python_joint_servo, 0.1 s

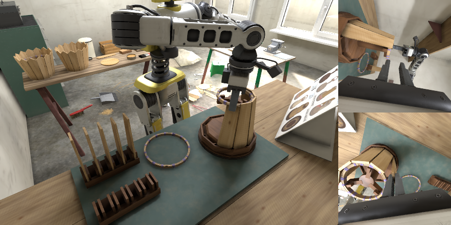R joints 109 38 -107 90 -77 86 26, 489 -188 221, 1 -3 -100, 40 -92 3, 5. L joints 42 61 -67 127 9 5 -39, 393 37 233, 40 -92 0, 0 0 100, 26. Torso joints 469. Base. Camera 702 -682 568, -57 57 -59, 72 70 -1
right.servo_j([1.900, 0.656, -1.859, 1.571, -1.338, 1.503, 0.459])
right.gripper.move(0.005)
left.servo_j([0.730, 1.069, -1.172, 2.224, 0.158, 0.092, -0.677])
left.gripper.move(0.026)
torso.move(0.469)
base.move(0.000, 0.000, 0.000)

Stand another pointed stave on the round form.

right.servo_j([1.893, 0.660, -1.862, 1.574, -1.344, 1.497, 0.458])
right.gripper.move(0.020)
